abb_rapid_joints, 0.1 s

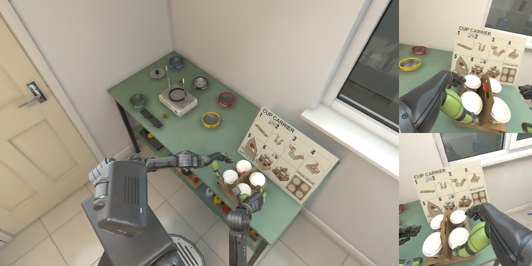R joints 22 28 -33 125 15 -73 88, 493 -76 171, 30 65 -70, 91 -42 0, 86, tips 15 -4 124, 21 97 125, 4 97 125, -13 97 122, -28 97 106. L joints 20 27 -34 122 12 -70 89, 495 70 149, 30 -65 -70, -91 -42 0, 86, tips 15 4 125, 21 -98 126, 4 -97 126, -13 -98 122, -28 -97 106. Torso joints 432. Base. Camera 56 -347 1266, 34 48 -81, 79 -61 -3
T_ROB_R: MoveAbsJ [22.4,28.4,-33.0,124.7,14.8,-72.7,88.4], vmax, fine, tool0;
T_ROB_R: g_MoveTo 86.5;
T_ROB_R: Set_thumb [14.6,-4.3,124.2];
T_ROB_R: Set_index [21.0,97.5,125.4];
T_ROB_R: Set_middle [4.0,96.9,125.0];
T_ROB_R: Set_ring [-13.0,97.3,121.6];
T_ROB_R: Set_little [-27.7,97.1,106.1];
T_ROB_L: MoveAbsJ [20.4,27.2,-34.2,122.3,11.5,-69.6,88.5], vmax, fine, tool0;
T_ROB_L: g_MoveTo 86.4;
T_ROB_L: Set_thumb [15.0,3.9,124.6];
T_ROB_L: Set_index [20.8,-97.6,125.6];
T_ROB_L: Set_middle [3.6,-97.5,125.6];
T_ROB_L: Set_ring [-12.6,-97.8,121.6];
T_ROB_L: Set_little [-27.8,-96.6,106.3];
Set_torso [432.4];
Set_base [0.0,0.0,0.0];

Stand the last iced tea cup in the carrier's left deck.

T_ROB_R: MoveAbsJ [23.9,31.4,-29.9,127.3,19.5,-75.7,88.0], vmax, fine, tool0;
T_ROB_R: g_MoveTo 86.6;
T_ROB_R: Set_thumb [14.7,-5.2,124.2];
T_ROB_R: Set_index [21.0,97.8,125.3];
T_ROB_R: Set_middle [4.0,97.8,125.0];
T_ROB_R: Set_ring [-12.9,97.5,121.6];
T_ROB_R: Set_little [-27.6,97.0,106.3];
T_ROB_L: MoveAbsJ [22.6,28.7,-32.2,125.8,15.3,-74.1,88.2], vmax, fine, tool0;
T_ROB_L: g_MoveTo 86.2;
T_ROB_L: Set_thumb [15.0,4.5,124.5];
T_ROB_L: Set_index [20.8,-97.9,125.5];
T_ROB_L: Set_middle [3.7,-97.5,125.5];
T_ROB_L: Set_ring [-12.5,-98.0,121.6];
T_ROB_L: Set_little [-28.2,-98.8,106.0];
Set_torso [433.3];
